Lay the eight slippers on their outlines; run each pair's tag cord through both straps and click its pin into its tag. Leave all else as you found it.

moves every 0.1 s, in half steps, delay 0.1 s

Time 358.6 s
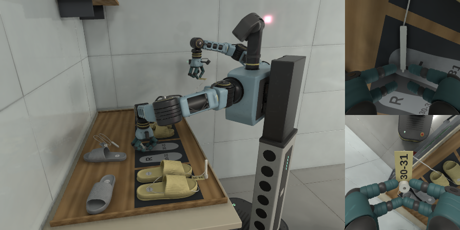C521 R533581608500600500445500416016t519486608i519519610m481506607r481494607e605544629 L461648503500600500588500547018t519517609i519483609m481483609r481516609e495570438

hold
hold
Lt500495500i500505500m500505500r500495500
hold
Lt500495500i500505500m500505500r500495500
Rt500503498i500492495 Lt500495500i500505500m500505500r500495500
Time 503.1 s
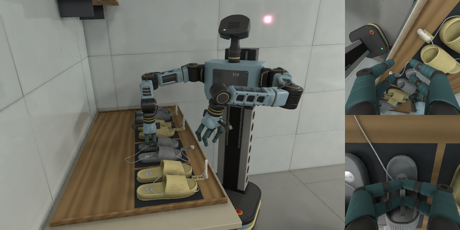C521 R467643509499600500482499598000t519493608i519507608m481509609r481492609e463577585 L534613466484597520423500437030t519522631i519476631m481476631r481524631e616570475

Rt500496501i500504500m500502500r500497500 Lt500496499i500506499m500506499r500493499
Rt500492501i500508501m500506500r500494500 Lt500500501i500500501m500499501r500500501
Rt500492501i500509501m500507501r500492501 Lt500498500i500503500m500503500r500497500
Ri500506501 Lt500501501i500498501m500498501r500502501
hold
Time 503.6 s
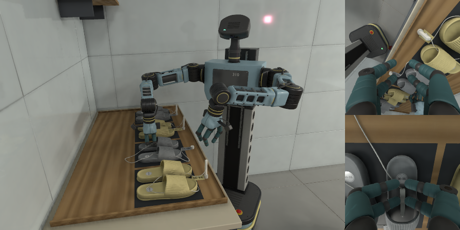C521 R467643509499600500482499598007t519488609i519511609m481511609r481489609e463577585 L534613466484597520423500437023t519520631i519481630m481481630r481519630e616570475

Rr500499500
Rm500501500 Lt500501500
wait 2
R494478500
R487454499
R477426497499500499500
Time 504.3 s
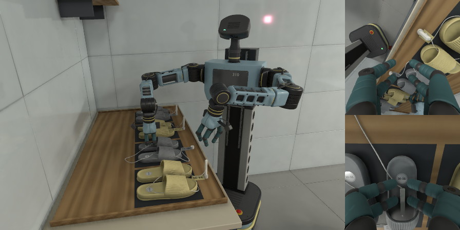C521 R467642509499600500482499598015t519484609i519516609m481516609r481484609e463576585 L534613466484597520423500437026t519521631i519479631m481479631r481521631e616570475

R475410497
R476416496
R480432497
R490458499
hold
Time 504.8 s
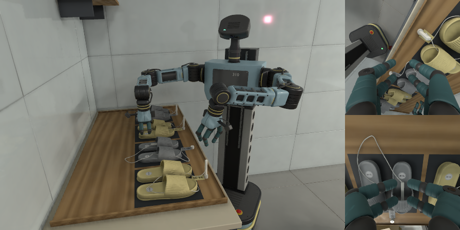C521 R461626508500600500482500598015t519484609i519516609m481516609r481484609e462572586 L534613466484597520423500437026t519521631i519479631m481479631r481521631e616570475

hold
hold
hold
R501500499500510489500t500490501i500511501m500510501r500490501
R501502496500522477500t500478511i500524513m500523513r500477513
R500506494499538460500t500471520i500534522m500534522r500466522
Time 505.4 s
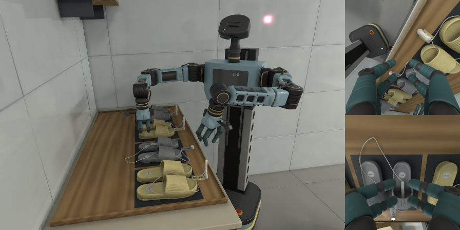C521 R461625508503600500485501599025t519479610i519520610m481520610r481480610e462571585 L534613466484597520423500437026t519521631i519479631m481479631r481521631e616570475

R501508493499548449500t500462519i500540519m500540519r500460519
R501510493498556442500t500471511i500531510m500531510r500469510
R503510491498560439500t500483503i500519502m500519502r500481502
R503510491499562438500t500493500
R501510493499560438500
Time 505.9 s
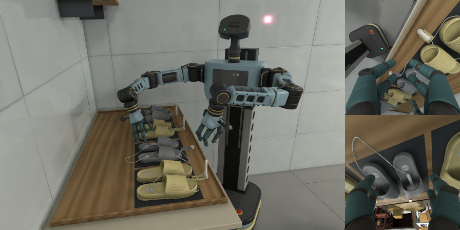C521 R462627506539592491522500598112t519436631i519564631m481564631r481436631e463575585 L534613466484597520423500437026t519521631i519479631m481479631r481521631e616570475

R503510494498558439500
R503510494498556442500
R504508496499546452500
R503506497500536463500
R503502497498520479500
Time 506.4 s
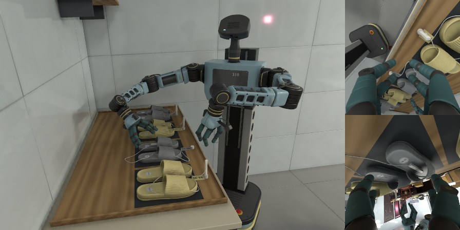C521 R463628504565570470555484582112t519434631i519566631m481566631r481434631e463581588 L534613466484597520423500437026t519521631i519479631m481479631r481521631e616570475

R503500500498510490500
hold
hold
hold
Rt500508500i500511495m500511495r500489495
Rt500518503i500518490m500519490r500481490
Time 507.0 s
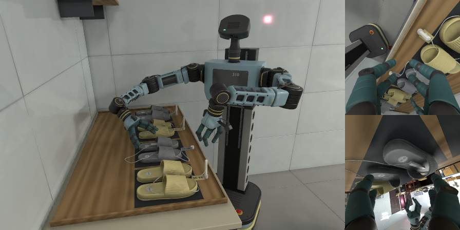C521 R463629504568565465559481578112t519434631i519566631m481566631r481434631e463583590 L534613466484597520423500437026t519521631i519479631m481479631r481521631e616570475

Rt500537504i500519489m500519489r500481489
Rt500537501i500516490m500517489r500483489
Rt500536496i500511492m500512491r500488491
Rt500534490i500508494
Rt500531488m500503497
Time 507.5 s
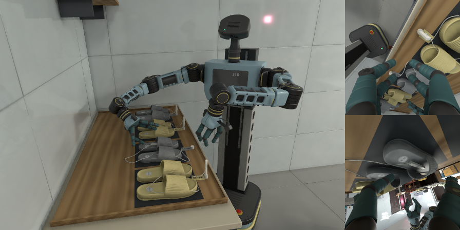C521 R463629504568565465559481578091t519482633i519589618m481590617r481410617e463583590 L534613466484597520423500437026t519521631i519479631m481479631r481521631e616570475

Rt500524489i500502498
hold
hold
R507518501
R511536503
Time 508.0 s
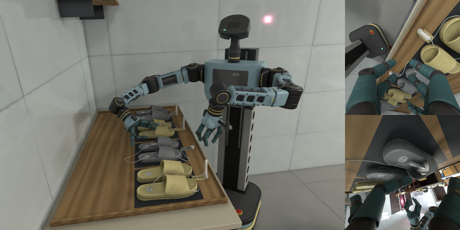C521 R463629504568565465559481578065t519510620i519592615m481592615r481408615e463583590 L534613466484597520423500437026t519521631i519479631m481479631r481521631e616570475

R517548503
R518546504499500501500
R523532505
R528516508
R534504508
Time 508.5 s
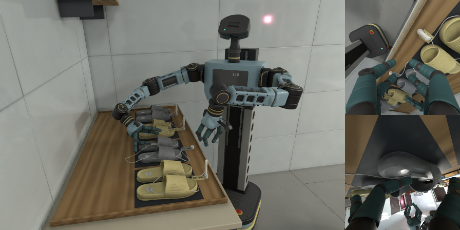C521 R466637504567565465559481579065t519511620i519592615m481592615r481408615e464586590 L534613466484597520423500437026t519521631i519479631m481479631r481521631e616570475

R540500508e496492518
R544498509
R547498509
R548498511
R548498511
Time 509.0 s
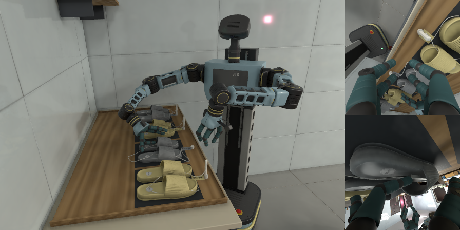C521 R474638506567565465559482579065t519511620i519592615m481592615r481408615e463585595 L534613466484597520423500437026t519521631i519479631m481479631r481521631e616570475

R547498509
R543498508
R530498507
hold
hold
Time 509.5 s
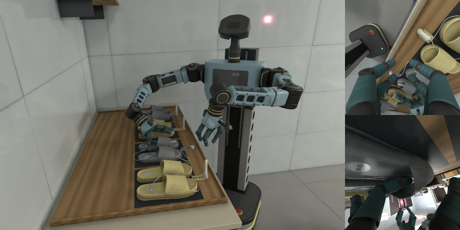C521 R482638507567565465559482579065t519511620i519592615m481592615r481408615e463584600 L534613466484597520423500437026t519521631i519479631m481479631r481521631e616570475

hold
hold
R484496496
R466492492501500501500
R448476488
R440460487501498501500
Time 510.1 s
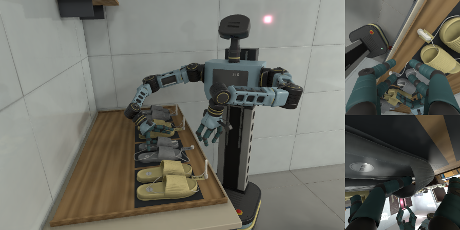C521 R480637507567565465559481579065t519511620i519592615m481592615r481408615e463584599 L534613466484597520423500437026t519521631i519479631m481479631r481521631e616570475

R445436488
R456420491
R469422495
R479438496
R490462499
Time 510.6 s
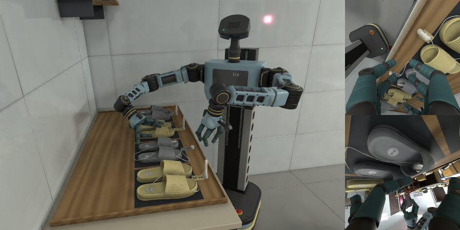C521 R469625505567566466558481579065t519511620i519592615m481592615r481408615e462581594 L534613466484597520423500437026t519521631i519479631m481479631r481521631e616570475

hold
hold
hold
hold
R517498505500490511500t500478503i500462516m500462516r500538516
R537496511500478523500t500464496
